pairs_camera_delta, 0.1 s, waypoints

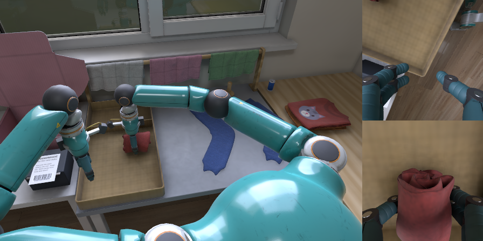R -176 94 958, 1 75 66, -19 -65 74, 42, tips 0 -31 145, 12 28 146, -12 29 147. L -266 136 706, 1 76 65, 53 55 -65, 45, tips 0 32 145, 12 -30 147, -12 -30 147. Base. Camera 721, 0 -76 -65

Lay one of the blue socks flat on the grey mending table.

R: position x=+0 y=-1 z=+0 rotation rx=+0.0 ry=-0.3 rz=+0.0 grip=+11 thumb thumb_x=+0 thumb_y=-5 thumb_z=+0 index index_x=+0 index_y=+6 index_z=+0 middle middle_x=+0 middle_y=+6 middle_z=+0 | L: position x=+0 y=+0 z=+0 rotation rx=-0.2 ry=+0.5 rz=+0.2 grip=+1 thumb thumb_x=+0 thumb_y=+0 thumb_z=+0 index index_x=+0 index_y=+0 index_z=+0 middle middle_x=+0 middle_y=+0 middle_z=+0 | base forward=+0 left=+0 turn_left=+0.0
